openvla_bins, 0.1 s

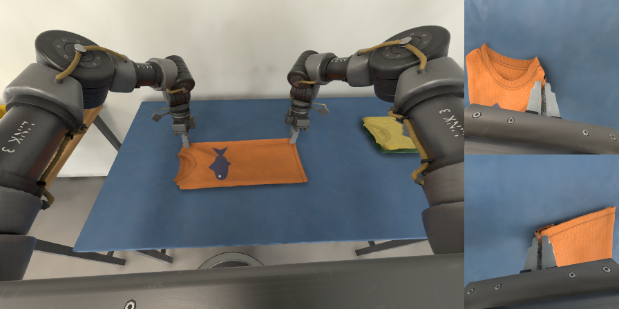R 250 -62 709, 1 77 63, 5 63 -77, 4. L -183 -43 695, 1 78 63, -4 -63 77, 4. Base. Head -3 53. Camera 1366, 0 -61 -80

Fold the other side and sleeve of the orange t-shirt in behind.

128 128 131 126 128 128 6 128 127 131 127 128 128 14 128 128 128 128 128
